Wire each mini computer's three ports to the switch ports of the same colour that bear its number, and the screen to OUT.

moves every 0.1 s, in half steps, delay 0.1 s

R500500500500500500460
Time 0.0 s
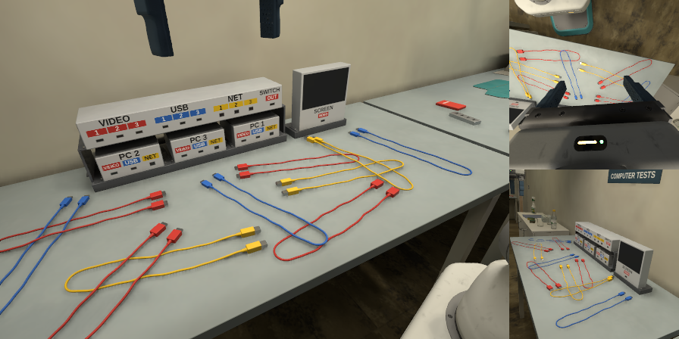C532 R493510320500600500425500434110e582465299

R496506502502504502460
R488516508502508502460
R476532514506516504460
R462550522510526506460
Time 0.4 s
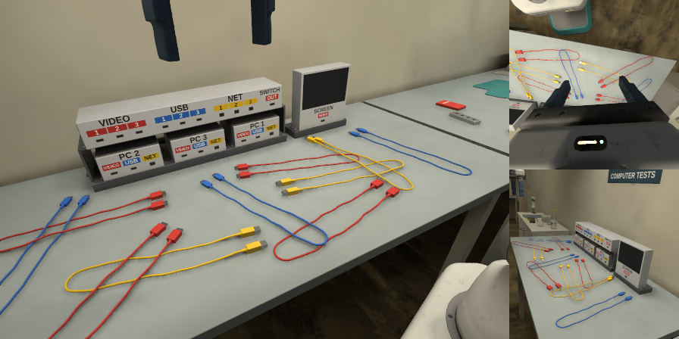C532 R492512321499600501423500436088e582465299

R454562526512532508460
R450568528512534508460
R448570530514534508460
R448572530516536508500
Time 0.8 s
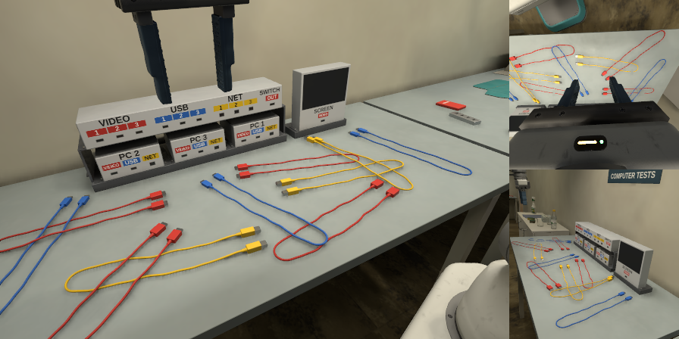C532 R483525326496599510411501455052e577465300

R448570528516536508500
R448570530516536506500
R448570530516536504500
R448570530516536504500
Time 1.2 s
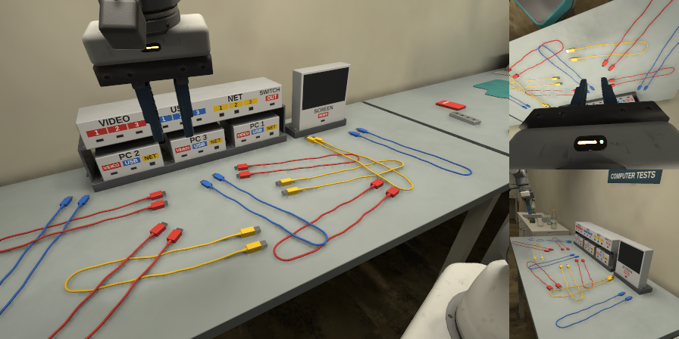C532 R472539333496597522402501479026e566466302

R448570528516534504500
R448570530516534502500
R448570530516536500500
R448570530516536500500
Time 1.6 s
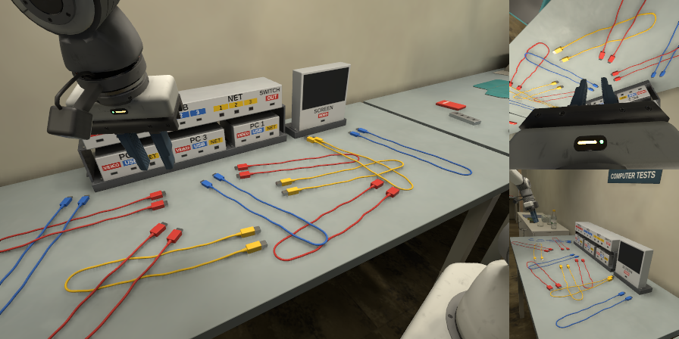C532 R462553339502594533400501504026e551471304

R450570528516536500500
R450570528516536498500
R448572530516536496500
R448574530516534496500
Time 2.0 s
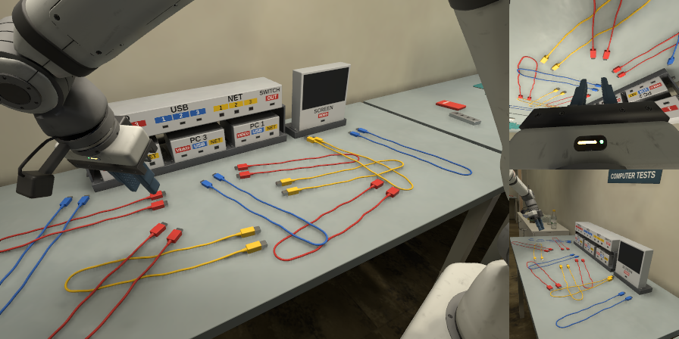C532 R452567345513590541404500529026e532480307

R454576530514532496500
R464576526512526496500
R478568520508518496500
R490552512
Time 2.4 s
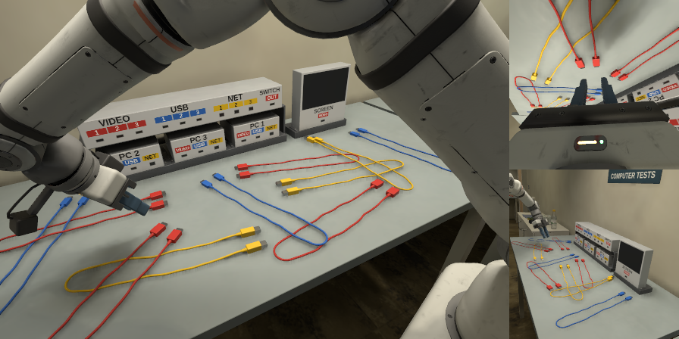C532 R443583351525585545413500548026e514495310

R498530506502504500500
R500514502
R500504500
hold
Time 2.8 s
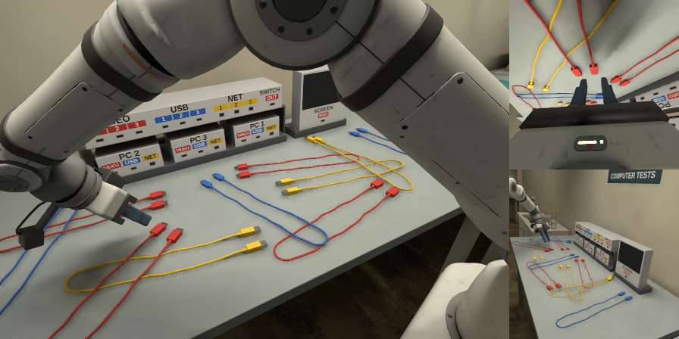C532 R442589352527585546414500551026e509500311

hold
hold
R500502502
R504510508500498500500
R510520516500496500500
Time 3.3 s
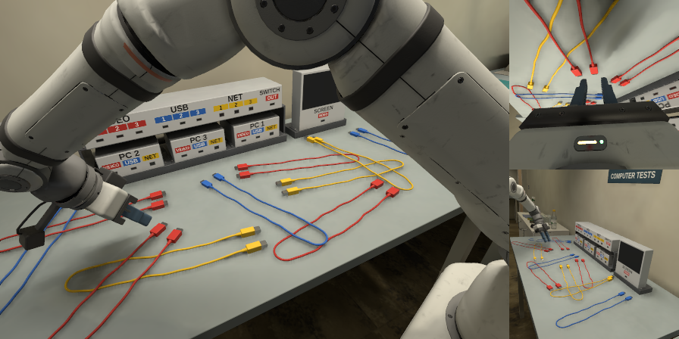C532 R442589352527585546414500551026e509500311

R514530524498494500500
R516538526498492500500
R512540522
R508538512
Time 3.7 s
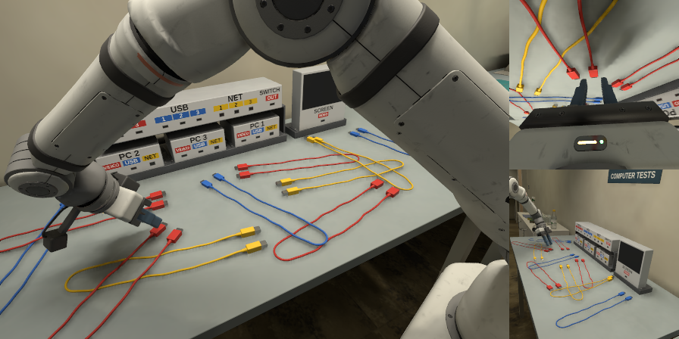C532 R445596357525585546412501547026e509500313

R504530504
R502524502
R500514500
hold
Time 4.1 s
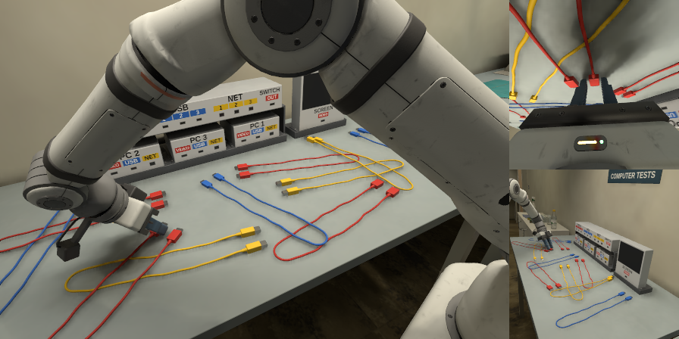C532 R446601358525585546412501547026e508502314

hold
R500498500500498500474
hold
R500500500
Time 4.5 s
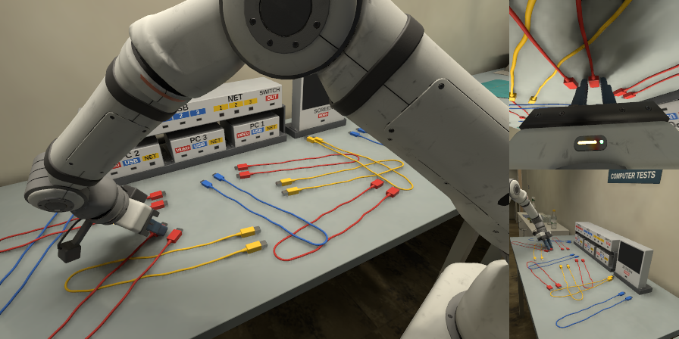C532 R446602358525585546411501546019e508502314

hold
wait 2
R500484500
R502468504500498500500
R508452516500488502500
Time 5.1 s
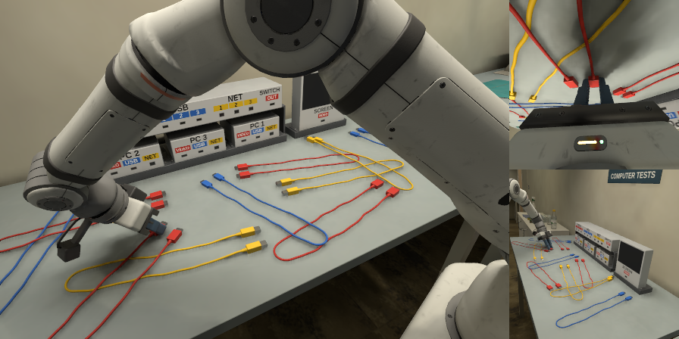C532 R445600358525585547411501546017e508502314

R514448530500478500500
R518454542500470500500
R520468548502464500500
R522480552502462500500
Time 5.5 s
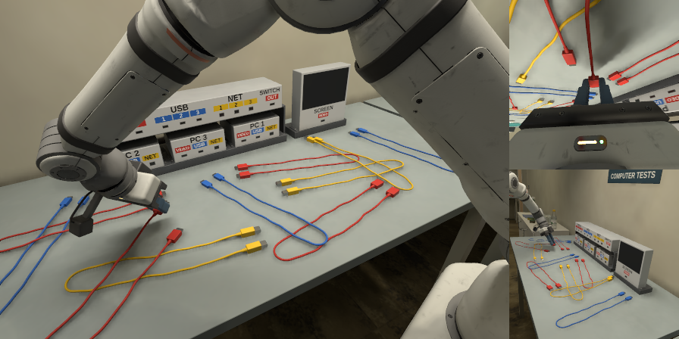C532 R448591364516585550405500531017e515495315

R522484552502462500500
R522486552500462500500
R522486552500462500500
R522486552500462500500
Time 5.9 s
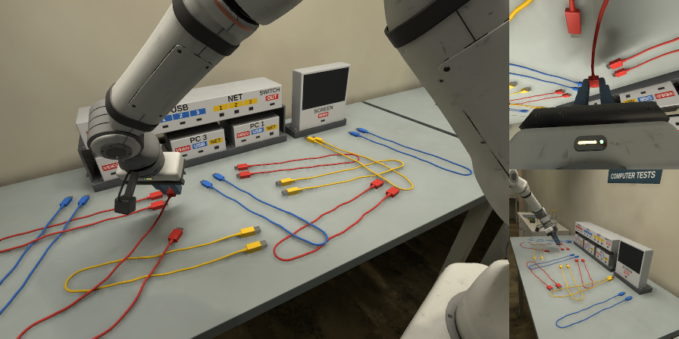C532 R453588375502585553400500505017e524488318

R522488552502464500500
R522490552502464500500
R520490554502462500500
R516494562500462500500
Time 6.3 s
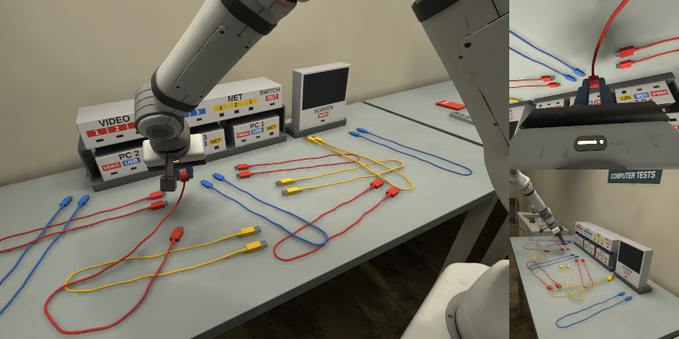C532 R458586385489584553402500479017e532483322

R510502568500466500500
R500518566500476500500
R488528562500484500500
R480530556
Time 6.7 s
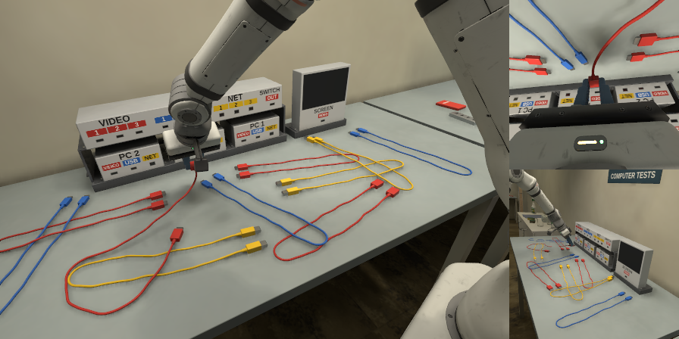C532 R459587398478584549409500459017e536483328

R476526550
R480516542
R484508532
R490502520
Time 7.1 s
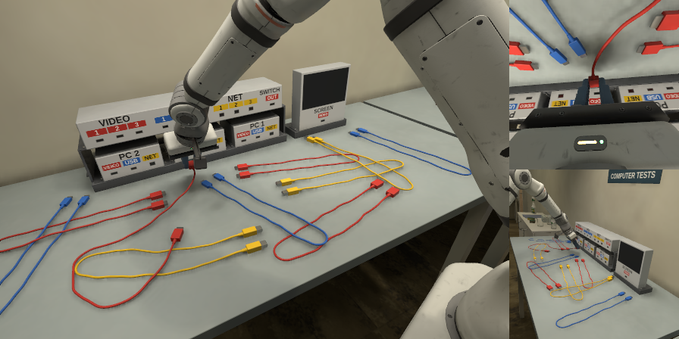C532 R455592408477584548410500457017e531489335

hold
hold
R502498500
hold
hold
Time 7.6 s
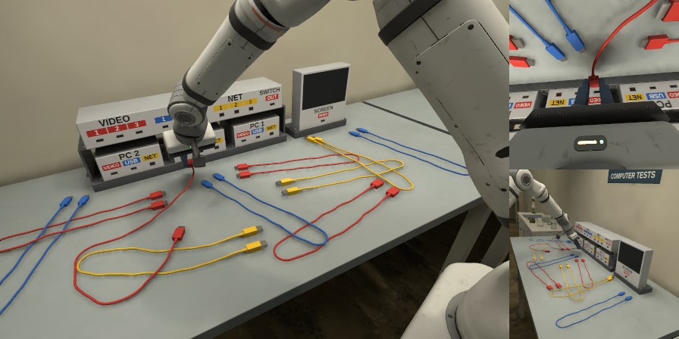C532 R454592410477584548410500457017e530490337

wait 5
R494500508
R488500516
R484502522
R484502522
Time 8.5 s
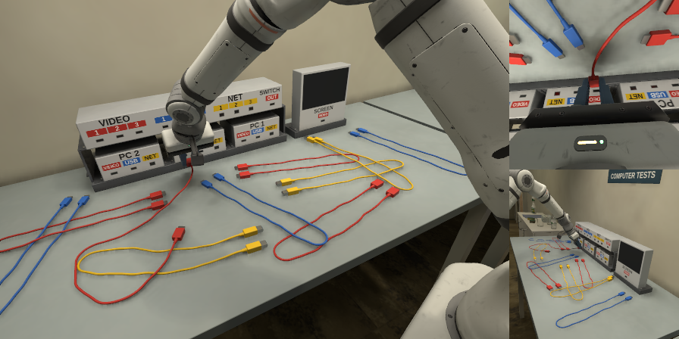C532 R453592412477584548410500457017e529491338

R486500522
R488500520
R490500518502500502500
R492500516504500502500
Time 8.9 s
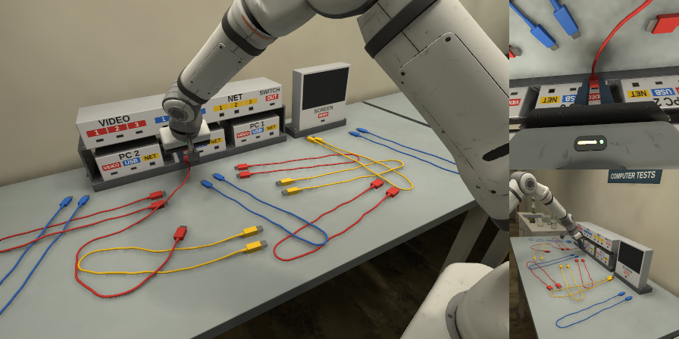C532 R450593416477584548410500457018e527494340

R492502518504500502500
R490504522506500502500
R488504524506500504500
R488506524506500504500
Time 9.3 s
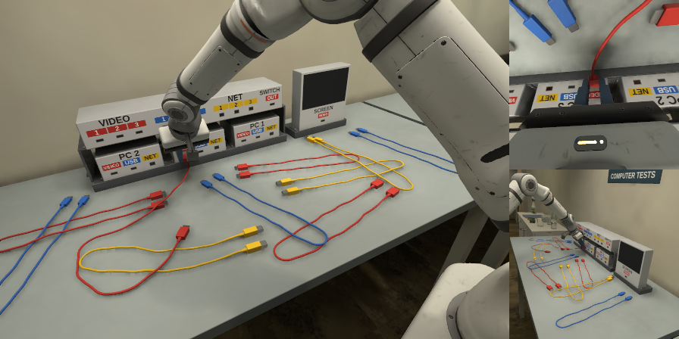C532 R449593418476583550410500457018e526496341

hold
hold
R492504518502500502500
R494502510500500502500
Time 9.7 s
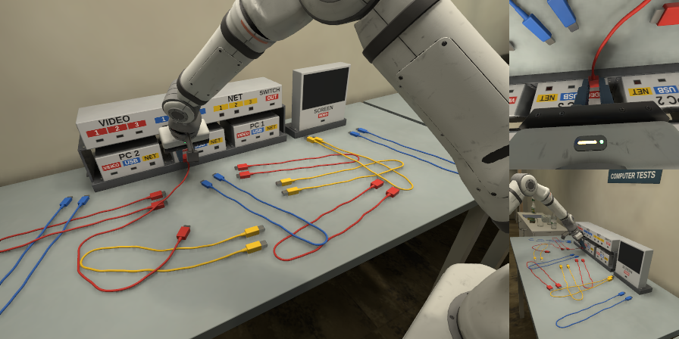C532 R449593418476583550410500457017e526496342

R498500504498500500500
R500500498498500500500
hold
hold
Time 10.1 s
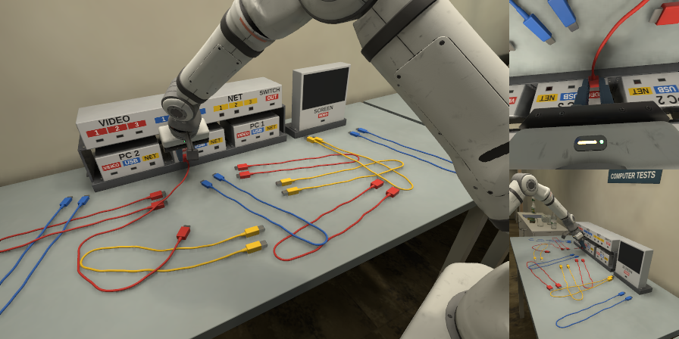C532 R449593418477584549410500457017e526496342

R500500498
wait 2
R502500498498498498511
hold
R500500498500500500500
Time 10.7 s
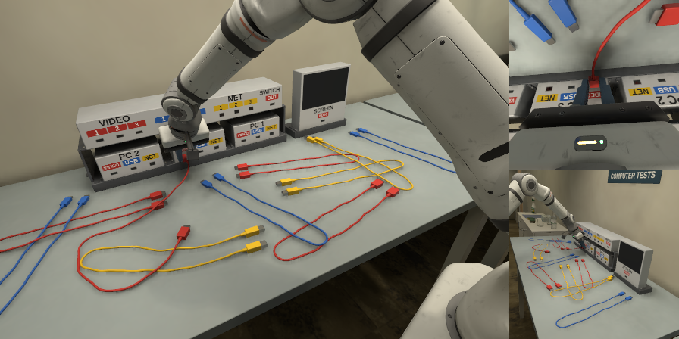C532 R449593418477584548410500456025e526496341

hold
R502492494
R510480484
R514464468500504500500
